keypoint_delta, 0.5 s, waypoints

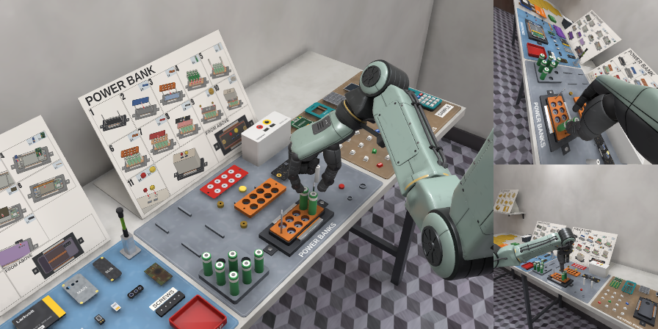R 113 732 818, -1 100 1, -100 -1 -3, 13, tips 19 34 149, 21 79 150, 8 52 87, -13 48 80. Base. Camera 1665, -2 64 77, 100 3 0

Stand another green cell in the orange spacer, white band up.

R399496376495500488506501505t500500500i500500500m500501502r500500500
